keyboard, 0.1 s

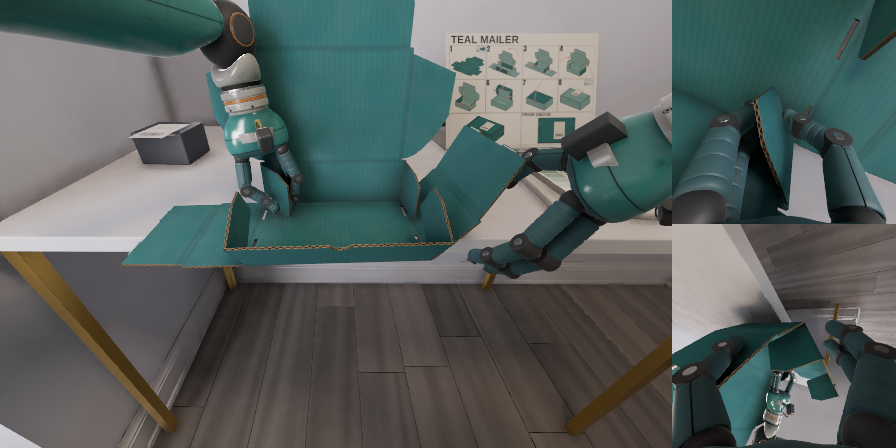R 181 168 256, -37 78 50, -36 38 -85, 90, tips 0 -54 145, 12 53 147, -12 53 147. L -99 223 389, 16 98 -7, -92 12 -38, 0, tips 0 5 144, 12 -14 148, -12 -5 146. Base. Head 0 34. Camera 242, 0 56 83, 100 0 0

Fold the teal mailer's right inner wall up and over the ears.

R> a12 w1 e3 l3
